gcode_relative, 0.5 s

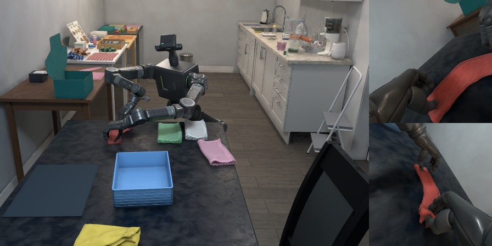R 549 44 785, 0 0 -100, 100 -3 0, 2, tips 16 41 122, 21 58 125, 4 58 124, -13 54 122, -28 56 110. L 740 130 785, 18 -29 -94, -50 80 -34, 29, tips 15 -25 125, 21 -69 125, 4 -69 125, -12 -69 122, -28 -71 109. Base. Camera 1905 1646 1632, -71 -60 -37, -65 76 2

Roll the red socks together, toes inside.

T1 G91 G1 X14.1 Y-0.3 Z21.9 A0.4 B5.1 C0.0 S0.0
T2 G91 G1 X0.0 Y0.0 Z0.0 A0.0 B0.0 C0.0 S30.6
